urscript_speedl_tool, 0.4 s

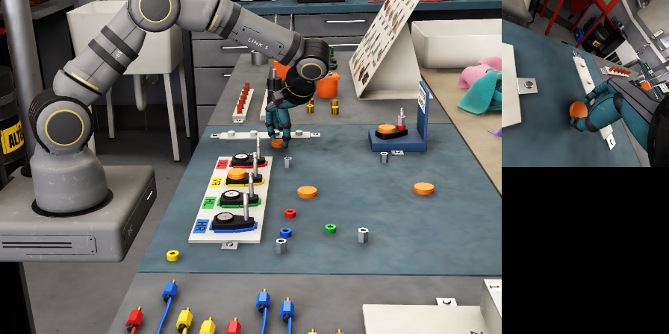R 43 456 1317, 0 100 0, -52 0 86, 19, tips 13 17 105, 13 60 105, 6 36 62. Base. Camera 469, -1 37 93, 100 4 0

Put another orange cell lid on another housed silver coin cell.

speedl(in_tool([0.002, -0.001, -0.028, 0.00, 0.00, 0.00]), a=5)
rq_move(249)
set_thumb([0.002, 0.023, -0.006])
set_index([0.002, -0.019, -0.005])
set_middle([0.000, 0.000, -0.012])
set_base([0.000, 0.000, 0.000])
